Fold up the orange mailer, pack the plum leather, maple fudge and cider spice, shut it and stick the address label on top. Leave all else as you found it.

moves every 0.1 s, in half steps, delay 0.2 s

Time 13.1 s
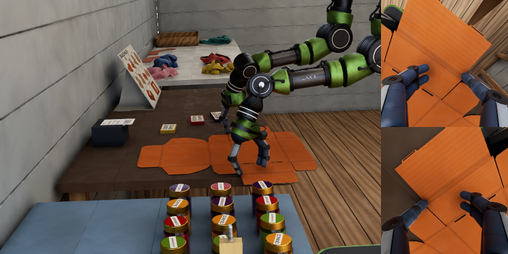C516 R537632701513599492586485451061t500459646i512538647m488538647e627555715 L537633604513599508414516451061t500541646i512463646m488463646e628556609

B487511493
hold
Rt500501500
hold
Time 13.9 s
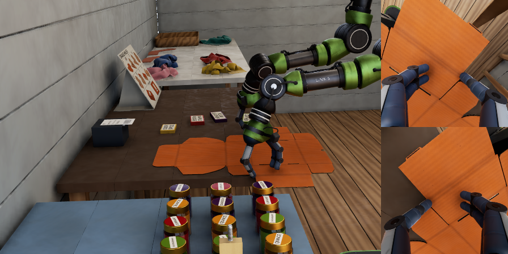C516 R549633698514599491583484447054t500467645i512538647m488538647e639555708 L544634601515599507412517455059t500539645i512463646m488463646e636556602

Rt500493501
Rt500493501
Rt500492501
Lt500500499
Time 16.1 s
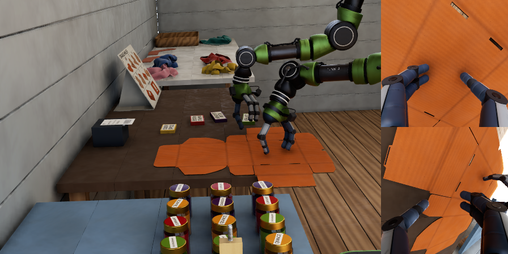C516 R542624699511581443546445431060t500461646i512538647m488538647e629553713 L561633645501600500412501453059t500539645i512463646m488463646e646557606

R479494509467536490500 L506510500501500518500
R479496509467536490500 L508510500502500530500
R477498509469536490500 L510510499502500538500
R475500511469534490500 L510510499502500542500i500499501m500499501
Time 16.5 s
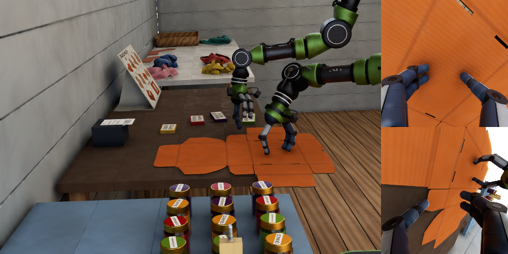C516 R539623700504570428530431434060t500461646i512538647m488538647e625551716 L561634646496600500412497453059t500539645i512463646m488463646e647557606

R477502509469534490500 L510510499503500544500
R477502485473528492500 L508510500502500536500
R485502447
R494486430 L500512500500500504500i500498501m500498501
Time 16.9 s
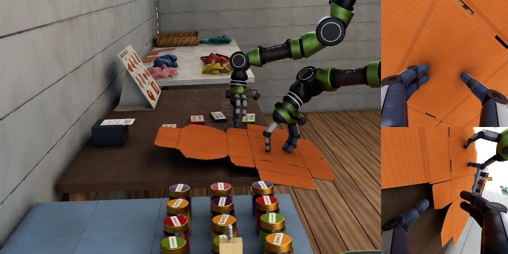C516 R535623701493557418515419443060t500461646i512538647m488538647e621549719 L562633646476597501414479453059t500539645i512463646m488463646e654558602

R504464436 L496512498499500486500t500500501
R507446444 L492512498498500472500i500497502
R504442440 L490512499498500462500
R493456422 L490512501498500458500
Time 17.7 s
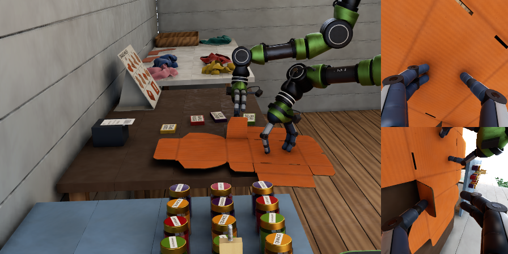C516 R533615681489553416510416446061t500459646i512538647m488538647e625551714 L561633646494600500412495453059t500539646i512463647m488463647e649557605

R497564422t500502499 Li500497501m500497501
R499556452
R501538476
Lt500502500
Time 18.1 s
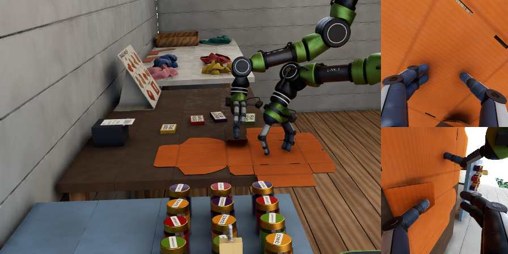C516 R532622665490553416510416447059t500462645i512538647m488538647e621550709 L561633646501600500412501453059t500538646i512462647m488462647e646557607

hold
R504478528t500497501 Lm500497500
R506436572t500496501 Li500496500
R529422613500500496500t500496501
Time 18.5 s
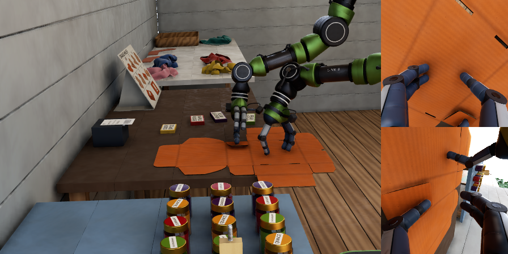C516 R531625664490553416510416446056t500465644i512538647m488538647e618549708 L561633646501600500412501453059t500539645i512463647m488463647e646557607

R560438633500500492500t500497501
R599474624497500488500t500499500
R628500607497500486500 L504510500t500503500
R647514588497500484500 Lt500503501
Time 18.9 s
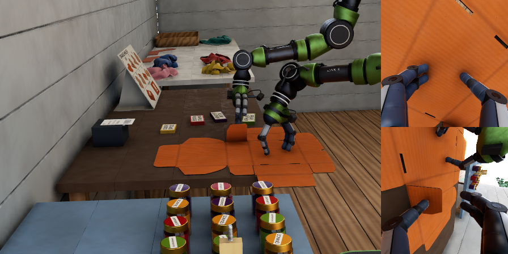C516 R536616679490553416508416446061t500460646i512538647m488538647e625551712 L561634646501600500412501453059t500538645i512462647m488462647e646557607

R659520575499500482500
R666526562499498482500
R669530550499498482500
R672534536499498484500
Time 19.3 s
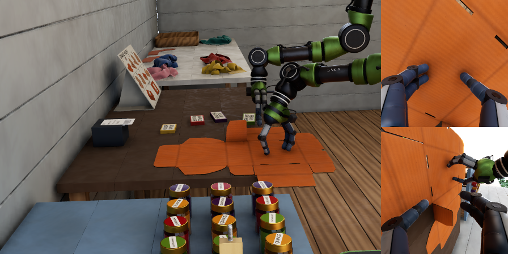C516 R557618693494553416501415447060t500461645i512538647m488538647e641556715 L561634646500600500412501453060t500539645i512462647m488462647e646557607

R673536520499500484500
R643552506499500488500
R594574493
R544574467
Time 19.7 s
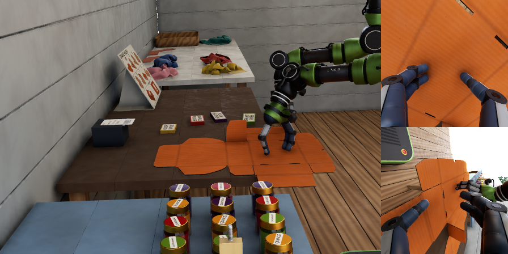C516 R582623700499553415494415447060t500461645i512538647m488538647e659558711 L561634646500600500412500453060t500539646i512462647m488462647e646557607

R512554439
R500506430500498498500
R498454440
R499416448
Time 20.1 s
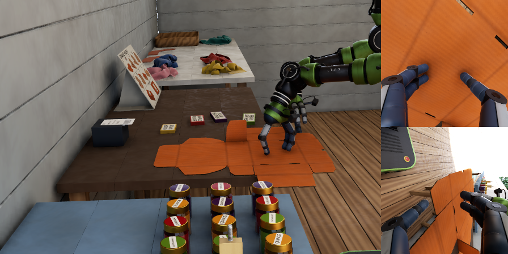C516 R590633695500553415492415447060t500461645i512538647m488538647e666557709 L561634646500600500412500453060t500539646i512461647m488462647e646557607

R499398442 Lt500503500
R495408420t500501500
R496432398 Li500498500
R495472384 Li500498501
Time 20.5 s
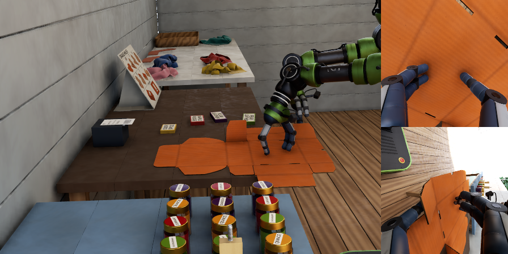C516 R590622686501553415492416447062t500459645i512538647m488538647e670557709 L561634646500600500412500453060t500539645i512461647m488462647e646557607

R495514382t500502500
R496544398t500503500
R497562422 Lt500503501
R499556452
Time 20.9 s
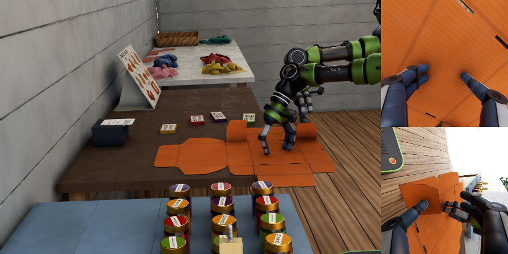C516 R590618669501554416492416447061t500460645i512538647m488538647e673557712 L561634646501600500412501453061t500539645i512462647m488461647e646557607

R498540474t500501501 Lm500499501
Lm500499500
Rt500499501 Li500499500
R502476528
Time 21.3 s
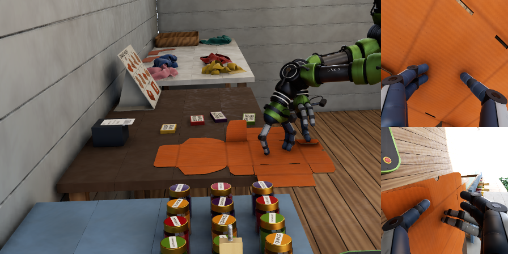C516 R589625661501553415492415447057t500464645i512538647m488538647e669557713 L561633646500600500412501453061t500539646i512462647m488461647e646557607

R504432572t500496500
R505416588t500495500
R506434570 Lm500500501
Rt500499500
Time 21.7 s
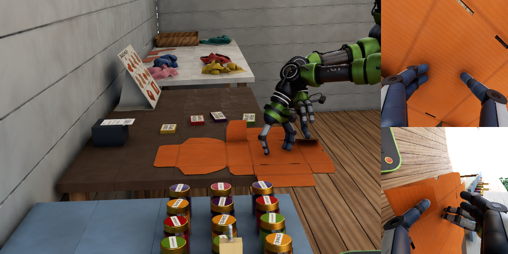C516 R590621667501553415492415447059t500462646i512538647m488538647e670557713 L561634646500600500412500453061t500539646i512462647m488461647e646557607

hold
Lm500501500
Lm500501500
Lm500501500
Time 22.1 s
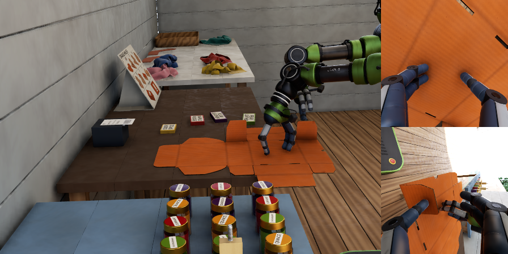C516 R590615673501553415492415447061t500460646i512538647m488538647e673556712 L561633646500600500412500453061t500540646i512461647m488461647e646557607

hold
Lt500502500
R498500498
R496500498
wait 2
R500500500 Li500500501m500501500
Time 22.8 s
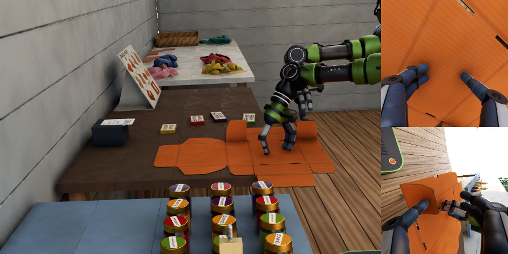C516 R590615673501553415492415447061t500460646i512538647m488538647e673556712 L561634646500600500412501453061t500540645i512462647m488462647e646557607

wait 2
R462504532 Li500500501
R423506557502498502500 L502506500502500498500t500501500i500501500
R399510556517482511500 L498486504510492493500i500500499
R402512530533464520500 L496462506518484491500i500499500
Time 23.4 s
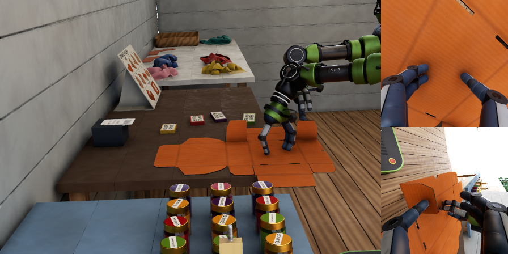C516 R589615674501553415492415447061t500460646i512538647m488538647e672557712 L561634646501600500412501453061t500540645i512462647m488462647e645557607

R416514495548448527500 L492452500527476486500i500499500
R430516466556442531500 L491452486533470484500t500499500
R443520445558440535500 L492462464535468484500
R452524431558438535500 L491470446535468484500i500501500
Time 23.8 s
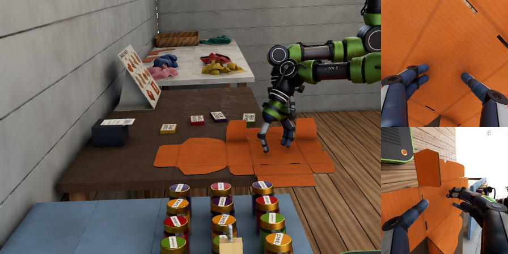C516 R574617680508563422506422438061t500460646i512538647m488538647e657558712 L560630647504600508415507448062t500541645i512461647m488462647e645557607

R459528422558438535500 L486476427535468484500t500499500
R463532418556438535500 L483480415533468484500
R471536418556438535500 L479482407533470484500
R477540419556438535500 L478484405531472484500
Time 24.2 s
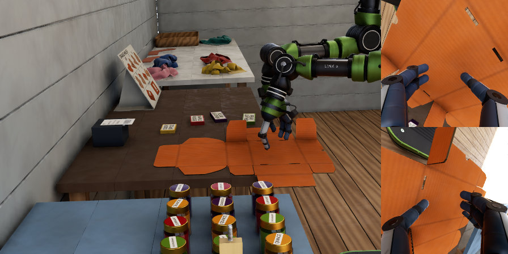C516 R566621672516585449541447425061t500460646i512538647m488538647e648557709 L559625641509596527426525437061t500540645i512462647m488462647e646557605

R483544417556438535500 L476486403529472486500
R489544420554440533500 L474486403527474486500
R494540440540456526500 L470488406527474486500
R500530464 L467488408527474486500
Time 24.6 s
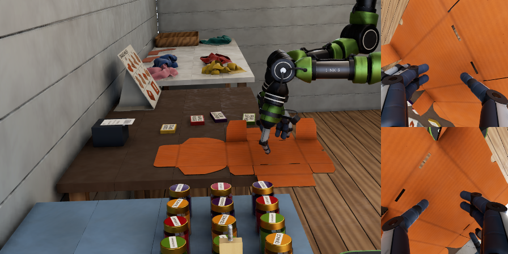C516 R562628660511598481571479433061t500460646i512538647m488538647e642556702 L556622627511589545439542433060t500540645i512462647m488462647e645557602

R501524486508488508500 L461490410529472486500
R502520496502496504500 L455490414529470486500
R504514502501498512500 L445490423531468484500
R508512502499500522500 L436492432531468484500
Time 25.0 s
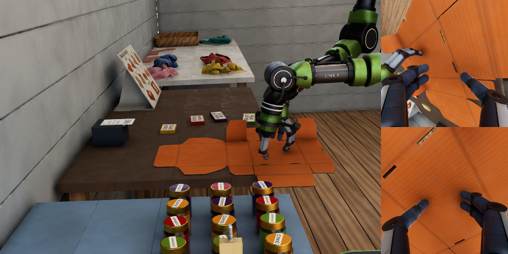C516 R561633653501600499584498446061t500460646i512538647m488538647e640555697 L551621613510580559452556432060t500540645i512462647m488462647e639556600

R510512501500500534500 L428498438533468482500
R510512501502500540500 L425504448533468484500
R512512501503500544500 L424516470533468484500
R510512501500500540500i500501501m500501501 L430524498531470484500
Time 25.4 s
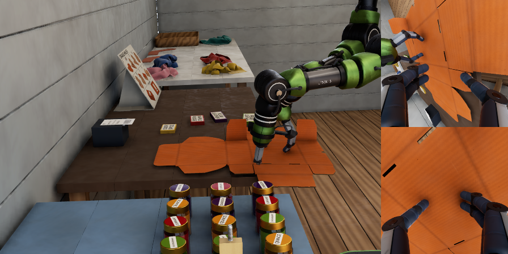C516 R561633653492600500584506447060t500461646i512538646m488538646e643555698 L542619602505568573468571437060t500540645i512462647m488462647e627553594

R506512502500500530500 L450522541521478489500
R502512502499500516500t500501500i500501502 L476512574512486493500
R498514502500500498500 L498486576
R494514502499500480500 L512460561
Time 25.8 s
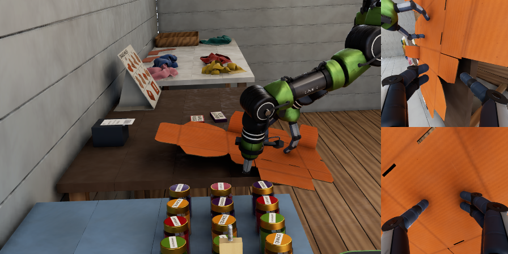C516 R562633653472596500581524447060t500460646i512537646m488537646e649557702 L531622600498554584484583446060t500540645i512462647m488462647e611546587

R492514502498502468500m500502502 L511444555
R490516503498502460500t500501500i500502502 L508446566
R490516503498500458500 L501466590
R492516502498500460500m500503501 L496492610t500498500
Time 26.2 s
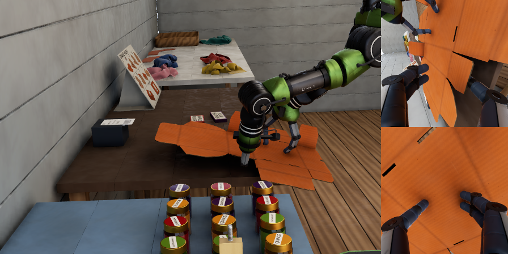C516 R562633653477597500583519447060t500460645i512537646m488537646e648556701 L531618610496553585486584447061t500540645i512462647m488462647e616549592

R496516502498500470500 L497522618
L499546616t500497500
L504560594
L506564566
